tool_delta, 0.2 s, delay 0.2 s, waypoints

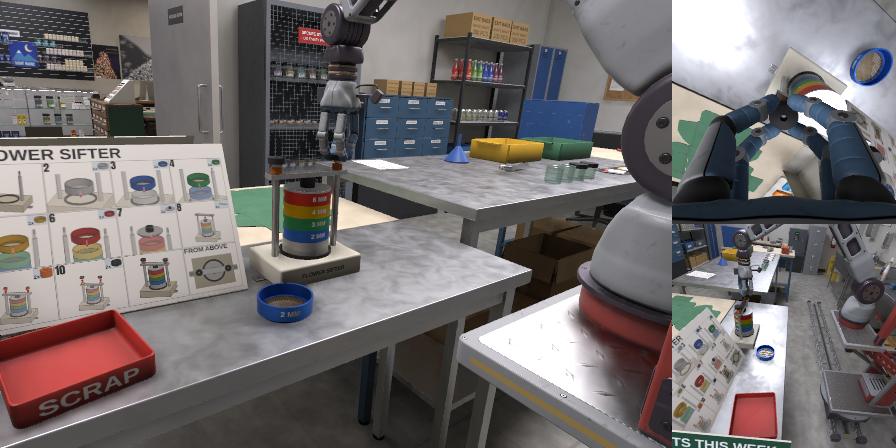R 11 129 934, 0 100 0, -39 0 -92, 8, tips 19 -12 145, 18 12 145, -18 12 145, -18 -12 145. Base. Camera 382, 2 29 96, 100 -6 0

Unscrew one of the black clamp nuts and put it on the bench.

R501500499501500413493t499507497i500487495m500487495r500513494 B500499500
